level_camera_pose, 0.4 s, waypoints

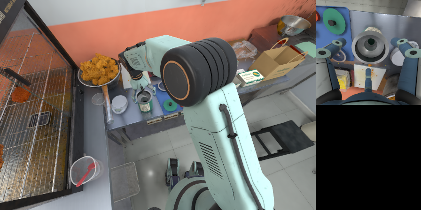R -85 574 401, 11 99 -1, -99 11 13, 115, tips 0 -65 147, 57 33 147, -57 33 147. Camera 723, 0 87 49, 100 0 0
R479643350511599499401511513115t500500500i500500500m500500500

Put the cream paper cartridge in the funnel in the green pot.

R498640356508600499401508513089t500511500i486492500m513492500
